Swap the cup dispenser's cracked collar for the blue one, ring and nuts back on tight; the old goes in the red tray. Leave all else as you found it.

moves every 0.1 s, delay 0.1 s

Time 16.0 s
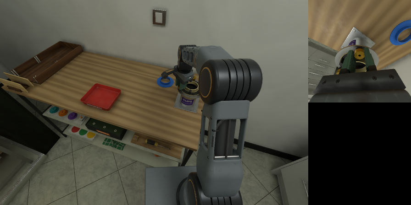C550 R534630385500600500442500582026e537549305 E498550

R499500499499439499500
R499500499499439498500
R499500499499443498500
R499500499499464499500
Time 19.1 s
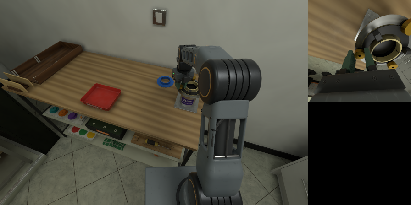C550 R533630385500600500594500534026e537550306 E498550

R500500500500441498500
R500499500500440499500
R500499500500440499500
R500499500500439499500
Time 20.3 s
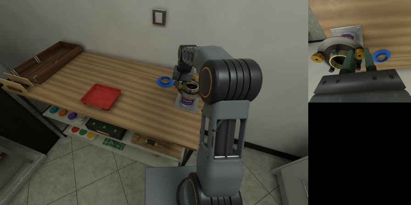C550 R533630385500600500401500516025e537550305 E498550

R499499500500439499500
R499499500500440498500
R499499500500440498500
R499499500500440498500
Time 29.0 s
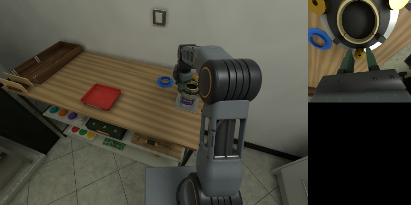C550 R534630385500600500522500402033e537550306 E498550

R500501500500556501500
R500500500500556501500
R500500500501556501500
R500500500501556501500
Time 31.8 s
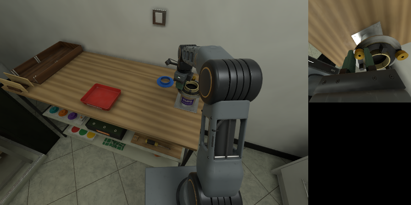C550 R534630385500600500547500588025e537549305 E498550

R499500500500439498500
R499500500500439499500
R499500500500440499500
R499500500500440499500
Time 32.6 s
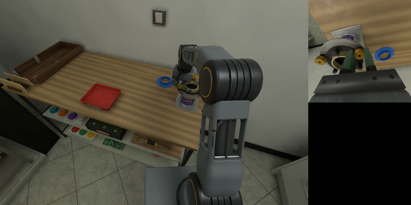C550 R534630385499600500403499526025e537550305 E498550

R500500500500440498500
R500500499500439498500
R500500500500439498500
R500499500500440498500
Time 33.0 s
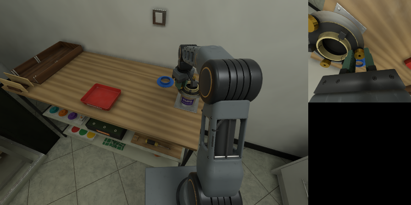C550 R534630385499600500413499451025e537550305 E498550

R500499500500440498500
R500499500500439498500
R500499500501439498500
R500499500500440499500
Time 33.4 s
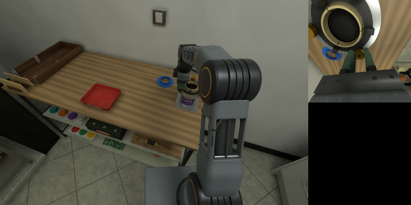C550 R534630385500600499496499400025e537550306 E498550

R500499500500440499500
R500499500500440499500
R500499500500440499490
R500499500500443499500
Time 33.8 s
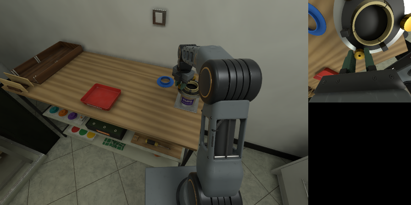C550 R534630385500600500575500434025e537550305 E498550

R500499500500464499500
R500499500500487499500
hold
hold
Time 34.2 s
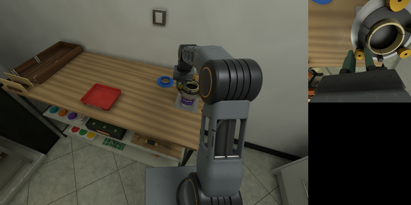C550 R534630385499600500598501482025e537550305 E498550

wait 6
R499499500500501499510
R499500500500506499508
R499500500500526500500
R500500500500548500500
R501500500500558501500
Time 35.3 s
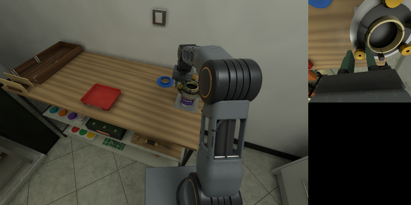C550 R533630385500600500594500467035e537549305 E498550

R500500500500560501500
R500500500500560501500
R500500500500560501500
R500500500500561501500
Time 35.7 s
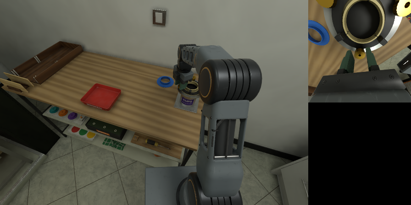C550 R533630385500600500545500411033e537550306 E498550

R500500500500561501500
R500500500500560501500
R500500500500560501500
R500500500500560501500
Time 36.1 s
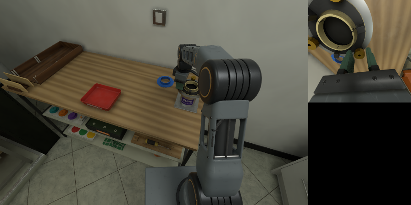C550 R533630385500600500458500409033e537550306 E498550

R500500500501560501500
R500500500501560501500
R500500499500560502500
R500500500500560502500
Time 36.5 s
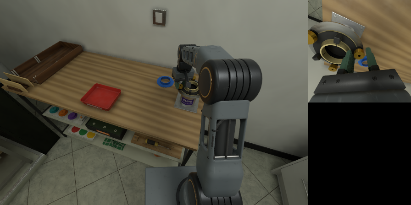C550 R533630385500600500403500476033e537549305 E498550

R501500500500560501500
R500500500500560501500
R500500500500561501500
R500500500501561501500
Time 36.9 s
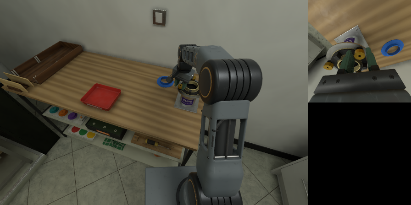C550 R533630385500600500427500569033e537549305 E498550

R500500500501560501500
R500499500500560502500
R500499500500560502500
R500500500500560501500
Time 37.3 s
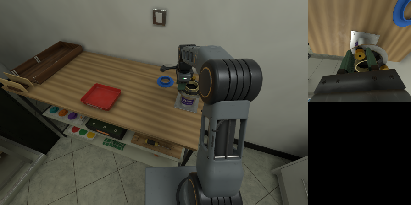C550 R533630385500600500509500600033e537549305 E498550

R500500500500560501500
R500500500500560501500
R500500500500556501484
R500500500500535500500
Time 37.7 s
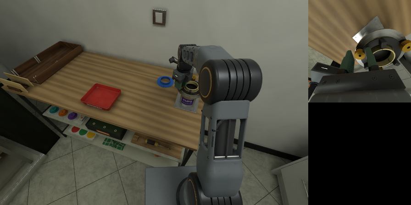C550 R533630385500600500583500556033e537549305 E498550

R500500500500508500500
R500500500500476500500
R500500500500452499500
R499500500500441499500
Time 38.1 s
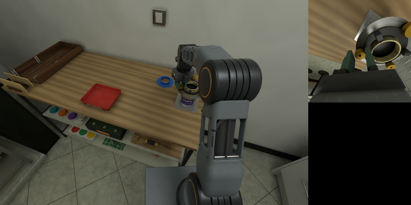C550 R534630385500600500591500542026e537550305 E498550

R500500500500440499500
R500500500500440499500
R500500500500440499500
R500500500500440499500
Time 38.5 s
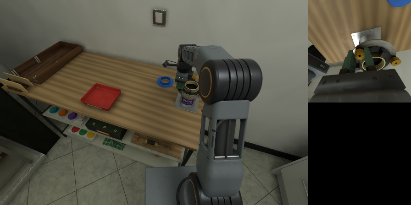C550 R534630385500600500525500597025e537549305 E498550

R500500500500440499500
R500500500500439499500
R499500500500439498500
R499500500500440498500
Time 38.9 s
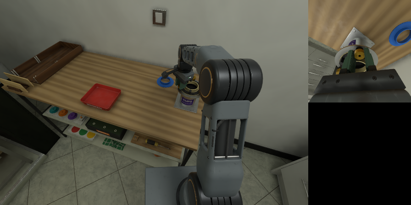C550 R534630385499600500450499587025e537549305 E498550

R499500500500440498500
R499500500499440499500
R499500500499439498500
R499500500500439498500
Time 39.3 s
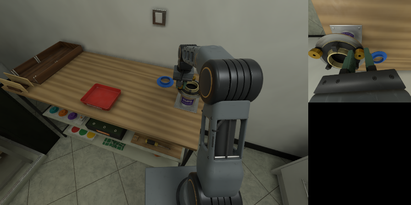C550 R533630385499600500401499515025e537549305 E498550

R499500500500440498500
R499500500500440499500
R499499500500440499500
R499499500500440498500
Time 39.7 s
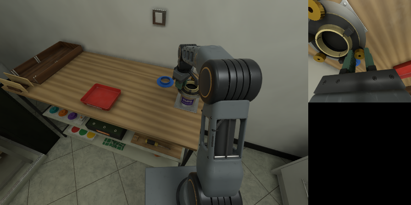C550 R534630385499600499435499424025e537550305 E498550

R499498500500439498500
R499498500500439499500
R499497500500440499500
R499497500500440499500
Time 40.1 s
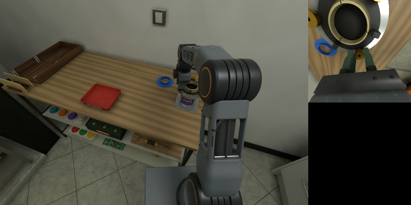C550 R534629385500600499518499402025e537550305 E498550

R499496500500439499500
R500497500500440499500
R500499500500444499500
R501499500500465499500
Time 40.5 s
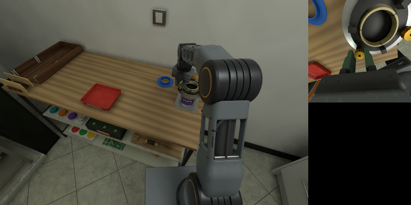C550 R533629385500600500582499443025e537549305 E498550

R500499500500487500500
R500500500
hold
hold
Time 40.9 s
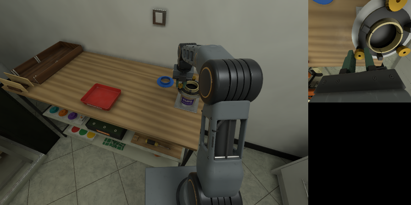C550 R533628385500600500598500482025e537549305 E498550

hold
hold
R501500500
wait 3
R500491500
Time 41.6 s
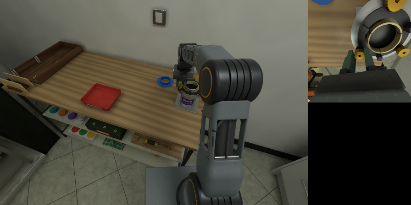C550 R534628385500600500598500482025e537549305 E498550

R498481500500503500500
R490471502500518500500
R480468506500535501500
R467477511500543501500
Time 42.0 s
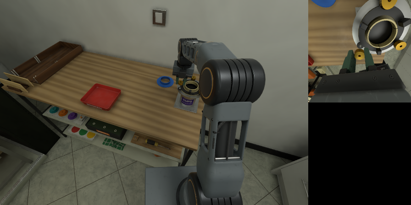C550 R532621385500600500596500471025e537548304 E498550

R458491514500546501500
R456508515500547501500
R461521513500548501500
R472530510500548502500
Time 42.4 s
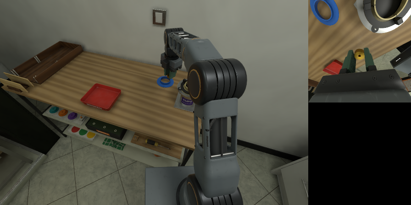C550 R516617391501600500558499418025e531552308 E498550

R483536506501548502500
R492542503501548501500
R497548501500549501500
R499551501500549501500
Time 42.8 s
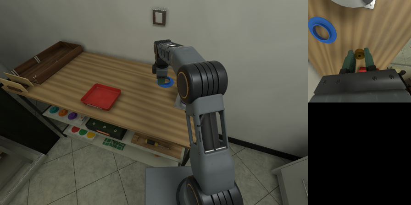C550 R507632394500600500490500401025e527558314 E498550

R500551501500548501500
R500550500500546501500
R501546500500541501500
R501532500501525501500
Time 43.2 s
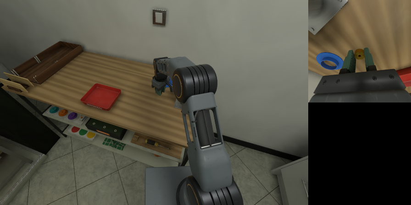C550 R507654394500600499427500431025e525565320 E498550

R500517500
R500508500
R500504500500500500500
hold
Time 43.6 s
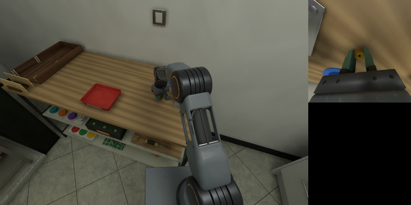C550 R507663394500600500414500449025e524568323 E498550

hold
R500500500
hold
hold
hold
R500500500500500500515
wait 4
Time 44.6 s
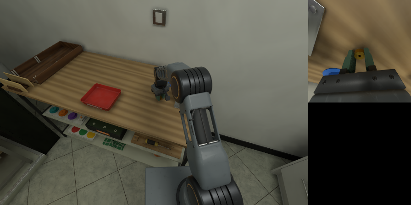C550 R507663394500600500414500449028e524568323 E498550

hold
hold
hold
R500497500
R500490500
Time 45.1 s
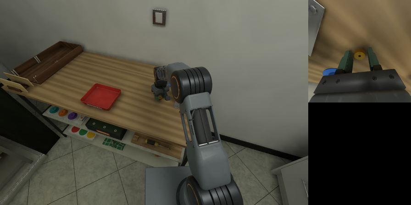C550 R507663394500600500414500449040e524568323 E498550

R500478500500506500504
R500462500500522500500
R500451499500536501500
R500446499500543501500
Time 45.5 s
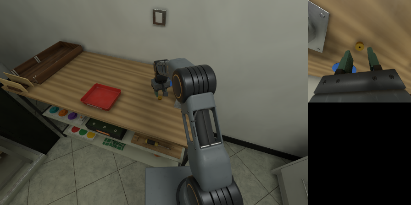C550 R507651394500600500405500469042e525564320 E498550

R501446499499546501500
R503446499499548501500
R507449498500550501500
R513456496500551501500
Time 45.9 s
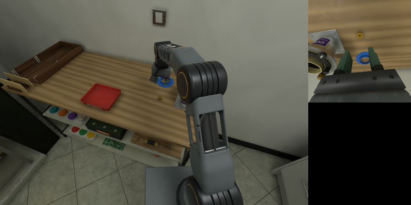C550 R508628393500600500407500537044e527557314 E498550

R519465493500552501500
R527474490500551501500
R534484488500550501500
R540493486500550501500
